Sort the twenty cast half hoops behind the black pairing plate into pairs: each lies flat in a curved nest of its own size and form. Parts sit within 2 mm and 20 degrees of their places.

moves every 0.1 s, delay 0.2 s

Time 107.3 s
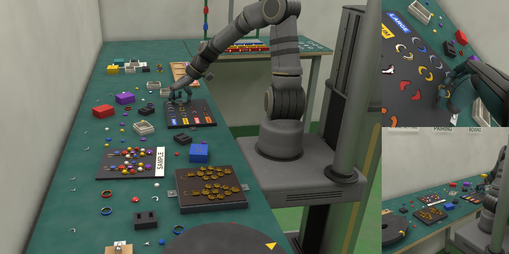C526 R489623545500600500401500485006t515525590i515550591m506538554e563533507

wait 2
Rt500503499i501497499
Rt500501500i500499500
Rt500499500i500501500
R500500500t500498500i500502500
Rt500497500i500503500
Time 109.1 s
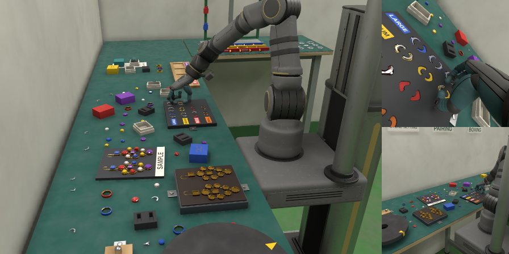C526 R489622545500600500401500484009t514523591i515554592m506536557e563533507

R460488449500486500500
R455494441500484500500
R451498435500483500500
R450500432500482500500
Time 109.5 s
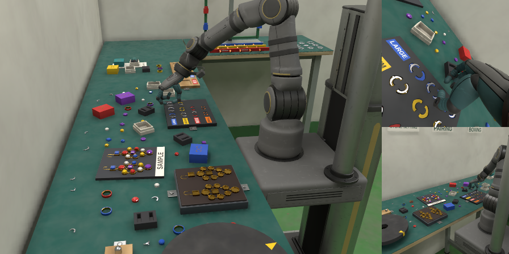C526 R479617532500600500404500472009t514524590i515555592m506536562e560533504

R451500429499482500500
R452500428499482501500
R453500426499482501500
R453499425500482501500
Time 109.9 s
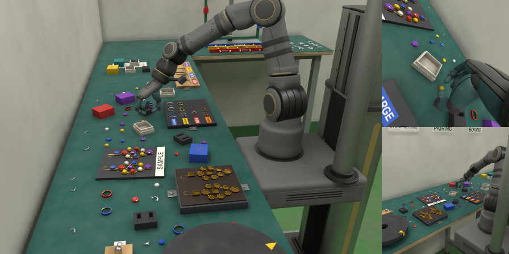C526 R463617510501600500411501453009t514524590i515555592m506537562e554535507

R454500423500482500500
R456500422500482500500
R458500420500482500500
R459500419500482501500
